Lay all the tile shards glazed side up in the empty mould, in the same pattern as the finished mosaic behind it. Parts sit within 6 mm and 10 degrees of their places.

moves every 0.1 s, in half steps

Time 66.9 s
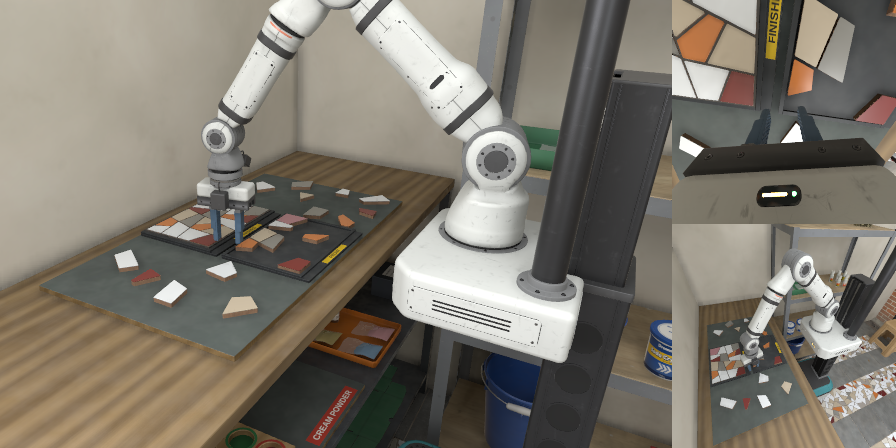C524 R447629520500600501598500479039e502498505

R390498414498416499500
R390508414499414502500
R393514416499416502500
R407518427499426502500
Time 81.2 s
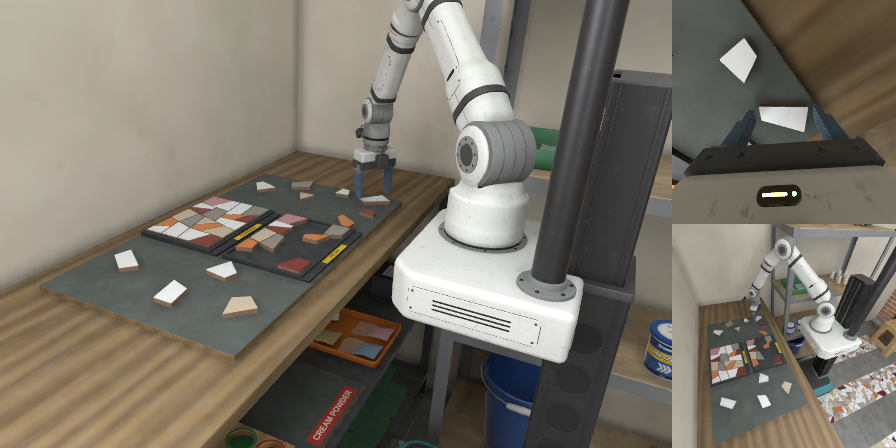C524 R530635611500600499586500551083e549500561

R499514502
R500510500
R500504500500498500485
hold
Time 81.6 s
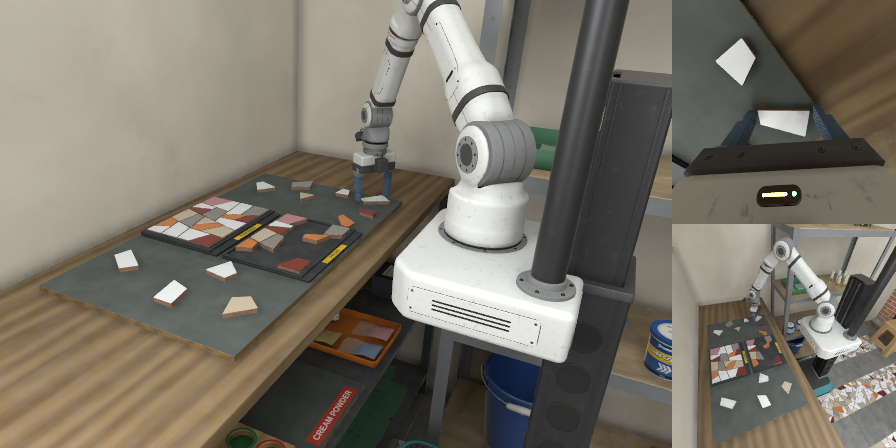C524 R530637611500600499586500551083e548502562

hold
hold
hold
hold
R500498500500500500493
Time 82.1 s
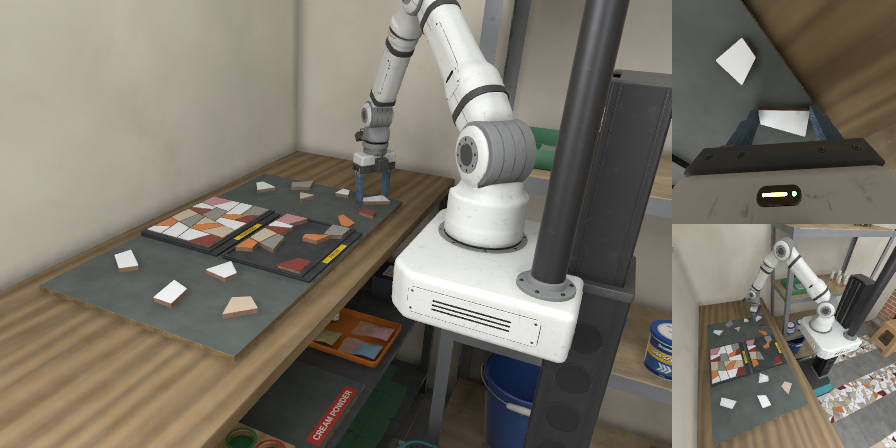C524 R530637611500600499585500552073e548502562

R500488500
R498476496500502500504
R493462480500506500500
R483454460500512500500
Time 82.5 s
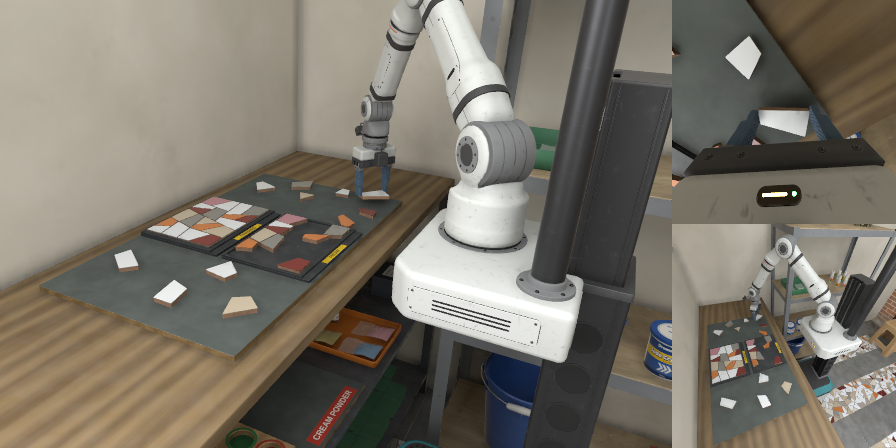C524 R529631609500600500587500550073e549498559

R467458427500522500500
R452468401500532500500
R444484385500536500500
R442494378499538502500
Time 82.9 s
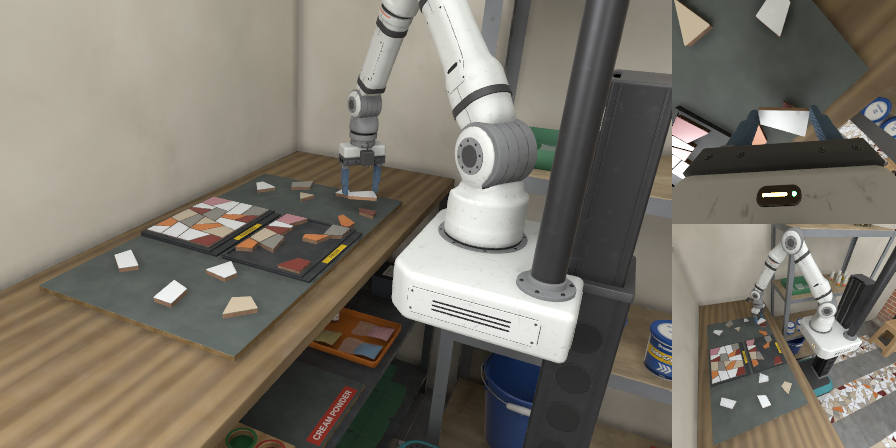C524 R519626588501600500596499528073e544489547

R443500376499538502500
R443500376499538502500
R443500376499538502500
R442502378499538502500
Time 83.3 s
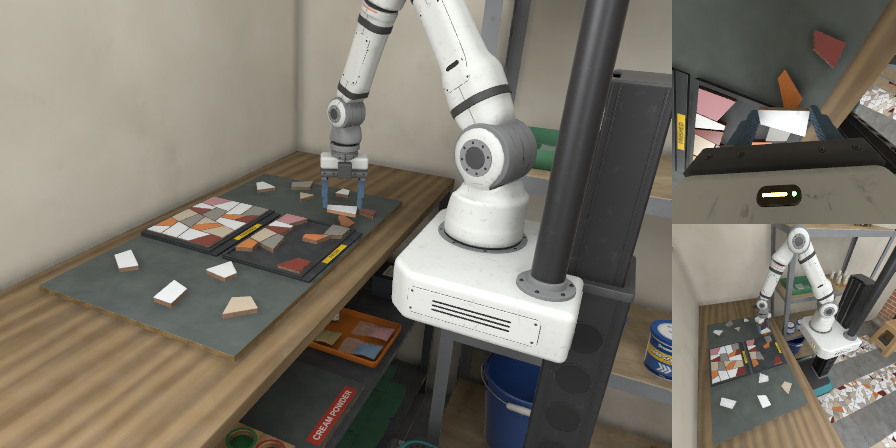C524 R507626562500600500600500501073e537484533

R442510378497538500500
R444516382497538500500
R452520398500532500500
R462520418500526500500
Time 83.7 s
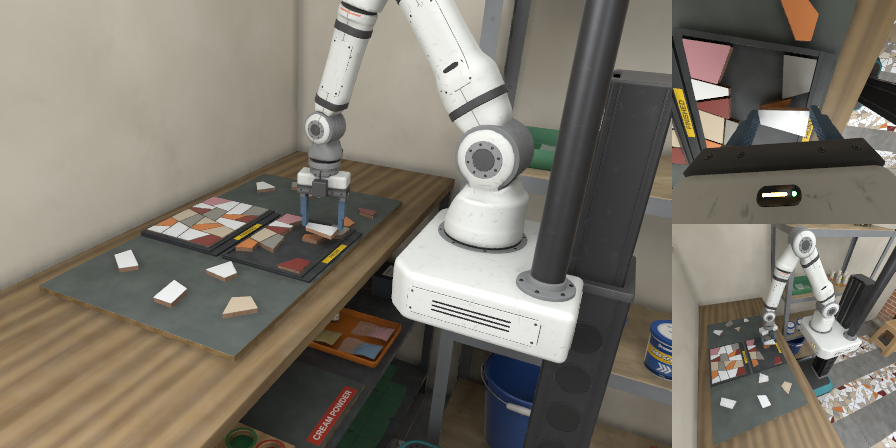C524 R497629539501600501597500476073e527484522

R474516448499516502500
R487512475497508500500
R496506492
R498502499
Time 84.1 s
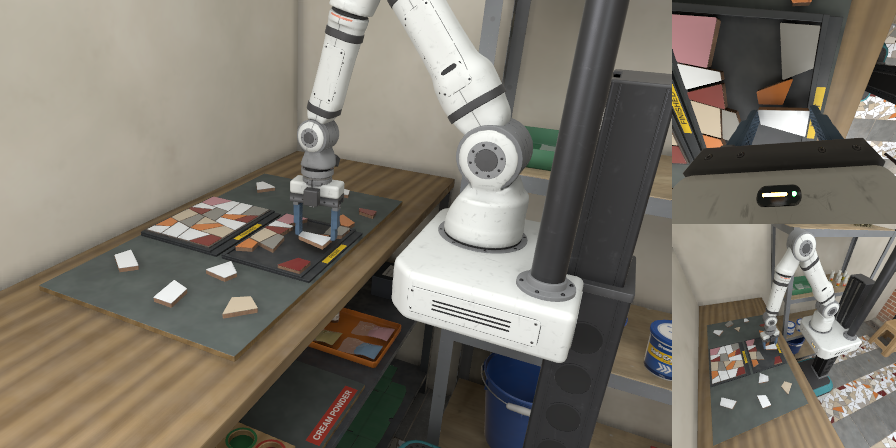C524 R494632534501600500595499470073e522485519

hold
hold
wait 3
R500502500502500501500
R498508499
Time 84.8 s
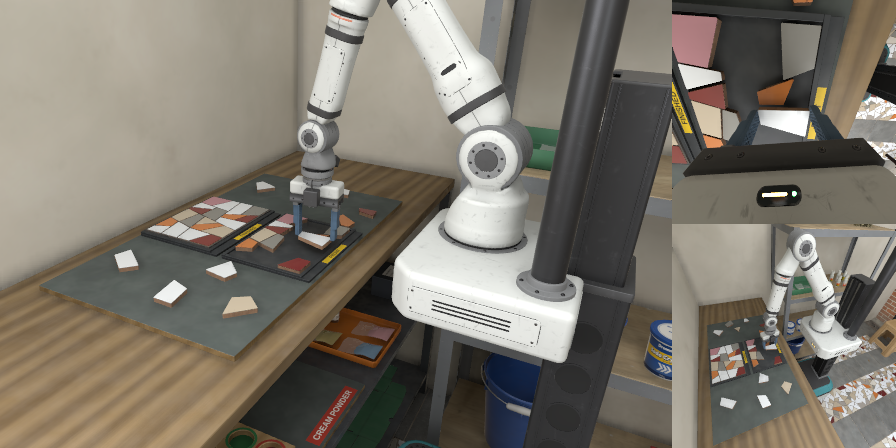C524 R494632534500600500595500470073e522485519

R498516499
R500520500
R502516501
R500508500500500500510
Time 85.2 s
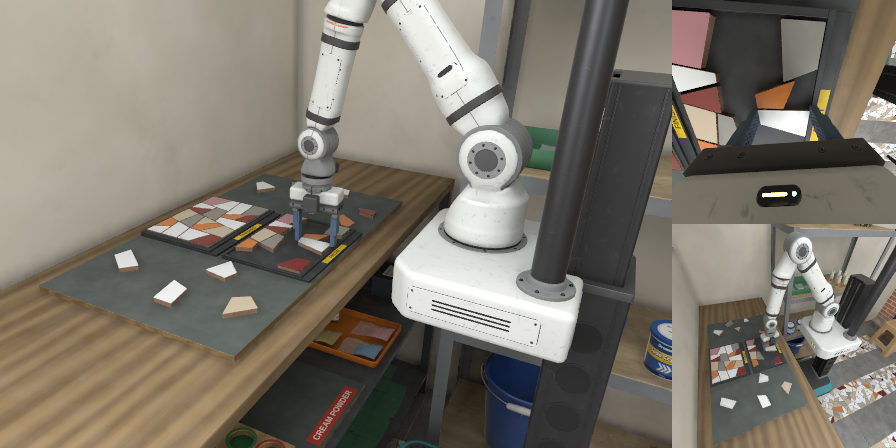C524 R494636534500600500595500470073e519488520

R500502500500500500505
hold
hold
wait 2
R500492500
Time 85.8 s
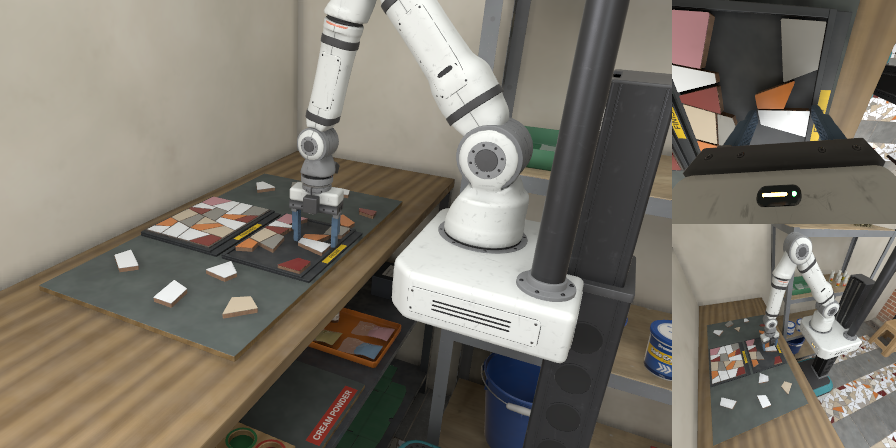C524 R494636534500600500595500470078e519488520

R500482503
R499470514500498500500
R497466533500494500500
R493470565500490500500
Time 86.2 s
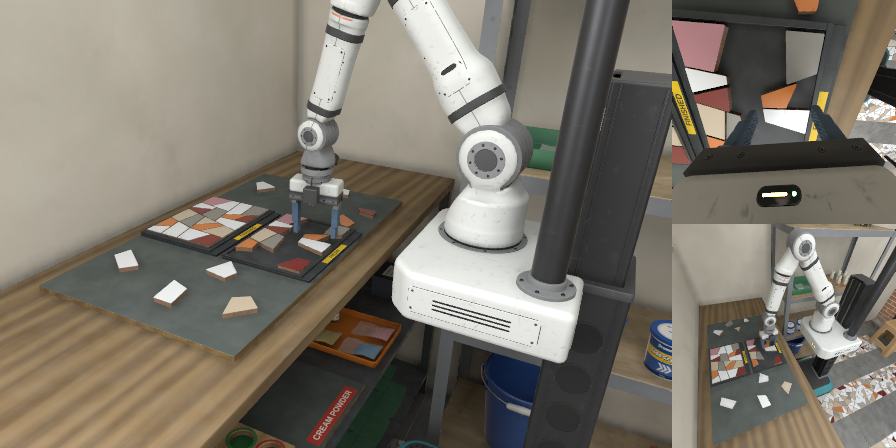C524 R494630537500600500596500472078e523485520

R489478597500486500472
R486488618500484500500
R487496626500482500500
R488498629500482500500
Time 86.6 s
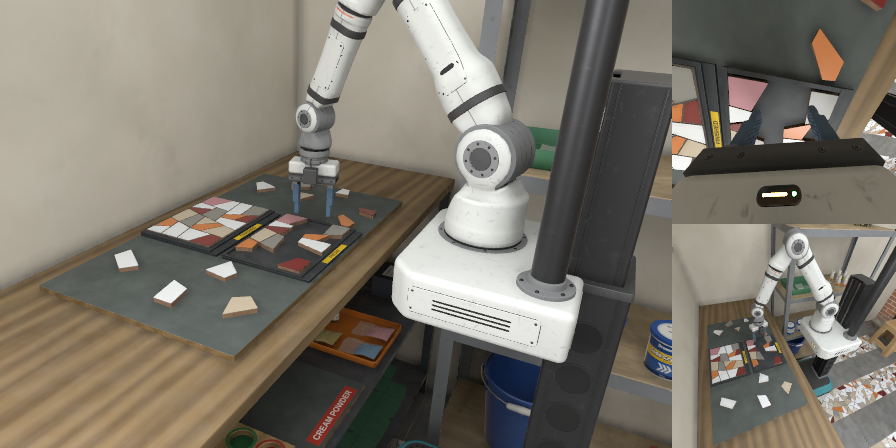C524 R491627560500600500599500483062e527488530

R488500629501482498500
R486502628503482500500
R486504628502482501500
R487508626500482500500
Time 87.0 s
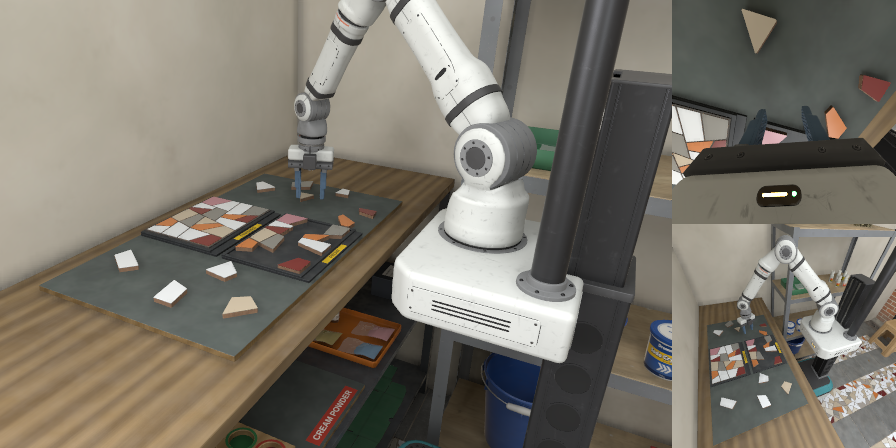C524 R488628587500600500600500497050e527496544

R488516622500484500500
R489522604502486501500
R490524583502488501500
R493520552503492500500
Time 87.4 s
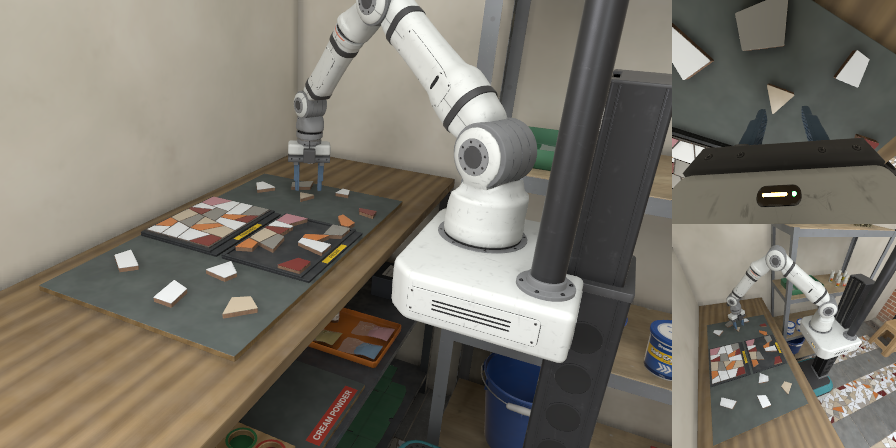C524 R486631608500600499600501506050e526508556

R497514528
R498506509
hold
hold
